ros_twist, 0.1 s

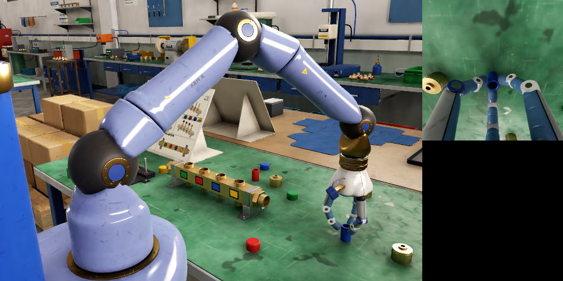R 456 -358 41, 0 1 -100, 76 65 1, 22, tips 0 -18 147, 17 10 147, -17 10 147. Base. Camera -389 -415 506, 86 41 -30, 43 -90 -3

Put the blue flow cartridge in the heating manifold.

twist: {linear: {x: 0.000, y: 0.000, z: 0.000}, angular: {x: 0.00, y: 0.00, z: 0.00}}
gripper: {position: 0.006}
thumb: {thumb_x: 0.000, thumb_y: 0.000, thumb_z: 0.000}
index: {index_x: 0.000, index_y: 0.000, index_z: 0.000}
middle: {middle_x: 0.000, middle_y: 0.000, middle_z: 0.000}
cmd_vel: {linear: {x: 0.000, y: 0.000}, angular: {z: 0.00}}
